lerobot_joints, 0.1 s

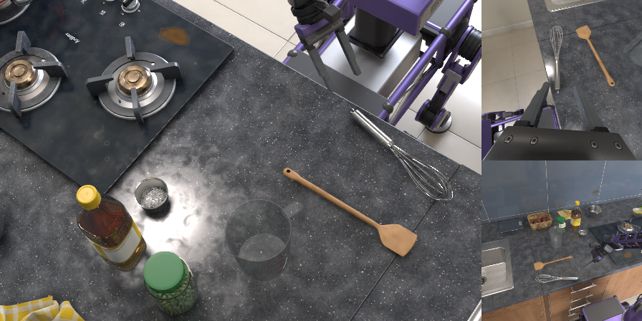R joints -100 -7 -94 132 46 42 84, 384 162 1003, 17 61 -78, 93 -35 -7, 50. Torso joints 62. Camera 1082 600 2243, -31 -35 -88, -61 79 -10
{"j1.pos": -99.7, "j2.pos": -7.2, "j3.pos": -93.7, "j4.pos": 131.9, "j5.pos": 45.9, "j6.pos": 42.2, "j7.pos": 83.8, "grip.pos": 63, "t1.pos": 62.3}

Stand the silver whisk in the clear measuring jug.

{"j1.pos": -118.3, "j2.pos": -7.9, "j3.pos": -104.1, "j4.pos": 130.4, "j5.pos": 30.6, "j6.pos": 37.2, "j7.pos": 97.7, "grip.pos": 63, "t1.pos": 62.3}
